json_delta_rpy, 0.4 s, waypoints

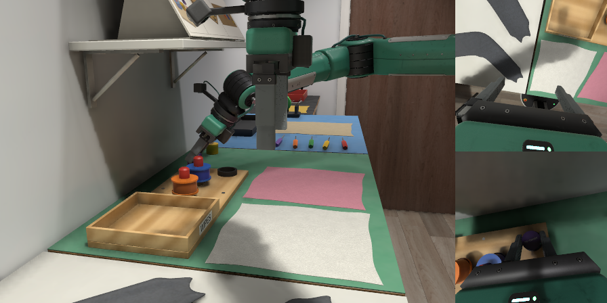R 818 -191 56, 61 0 -79, -1 -100 -1, 37. L 559 242 214, 0 0 -100, 0 -100 0, 110. Base. Camera 490 748 313, 24 -94 -24, -97 -24 -2

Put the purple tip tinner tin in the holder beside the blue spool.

{"right": {"position": {"x": 0.8, "y": 0.3, "z": -14.9}, "grip": 0.47}, "left": {"position": {"x": 0.2, "y": -0.1, "z": -0.1}}, "base": {"forward": 0.0, "left": -0.2, "turn_left": 0.0}}
